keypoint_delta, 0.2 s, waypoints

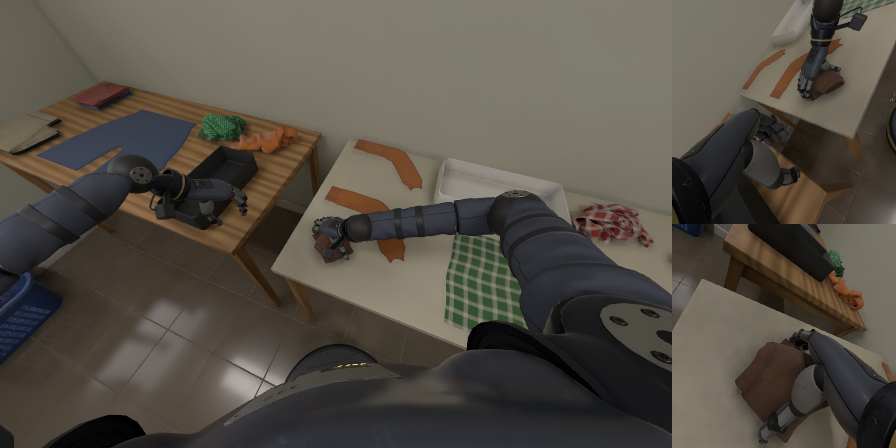R -20 662 378, 0 100 0, -71 0 71, 96, tips 15 -27 114, 21 121 114, 4 122 115, -12 122 111, -29 120 89. L -288 490 369, 0 100 -1, -82 0 -58, 50, tips 15 -14 124, 21 -79 126, 4 -79 125, -13 -79 122, -28 -82 109. Base. Head -12 55. Camera 1467, 0 82 57, 100 0 0

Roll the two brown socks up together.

R500497500500500500500500500t500502501i500496503m500495503r500495504l501498502 L500500500497500497504500502t500500500i500500500m500500500l500500500 B500500500
